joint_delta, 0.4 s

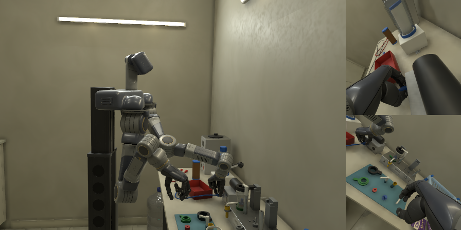R joints 107 13 -43 130 51 -115 -40, 271 -371 193, 1 0 -100, 99 16 1, 23, tips 15 28 124, 24 66 126, 7 66 125, -10 40 66, -21 40 59. L joints -55 63 78 41 -94 -94 128, 501 39 47, 10 0 -100, 34 -94 3, 9, tips 13 -36 123, 23 -57 125, 6 -62 125, -10 -43 56, -22 -42 51. Torso joints 595. Base. Camera 274 -1431 622, -2 99 -10, 100 3 2

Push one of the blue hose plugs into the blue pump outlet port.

R498501499499498501502499t500500500i500500500m500500500l500500500 L513504495483497506506491t513458473i496526486m499526485r500500500l501500500 B500500500
